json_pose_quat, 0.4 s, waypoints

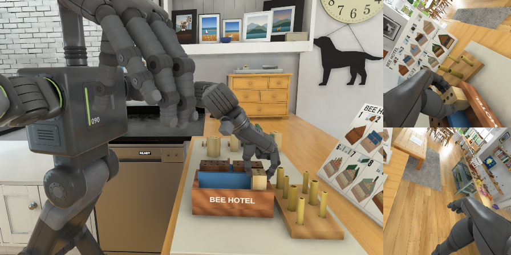R 457 -438 365, 0 0 -100, 97 -24 0, 96, tips 15 -12 123, 21 106 124, 4 106 125, -13 107 122, -28 104 102. L 549 -3 125, -4 21 -98, -98 -17 1, 31, tips 17 -24 126, 21 -70 127, 4 -69 128, -10 -40 67, -21 -39 60. Base. Camera 595 -672 404, -32 92 -23, 95 32 -2
{"right": {"position": [0.457, -0.438, 0.365], "rotation": [0.000, -0.786, -0.618, 0.002], "gripper": 0.096, "thumb": [0.015, -0.012, 0.123], "index": [0.021, 0.106, 0.124], "middle": [0.004, 0.106, 0.125], "ring": [-0.013, 0.107, 0.122], "little": [-0.028, 0.104, 0.102]}, "left": {"position": [0.549, -0.003, 0.125], "rotation": [0.065, -0.761, 0.640, 0.084], "gripper": 0.031, "thumb": [0.017, -0.024, 0.126], "index": [0.021, -0.070, 0.127], "middle": [0.004, -0.069, 0.128], "ring": [-0.010, -0.040, 0.067], "little": [-0.021, -0.039, 0.060]}, "base": [0.000, 0.000, 0.000]}

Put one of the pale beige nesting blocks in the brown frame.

{"left": {"gripper": 0.035, "thumb": [0.017, -0.023, 0.127], "index": [0.021, -0.074, 0.127], "middle": [0.004, -0.074, 0.129], "little": [-0.022, -0.039, 0.060]}}
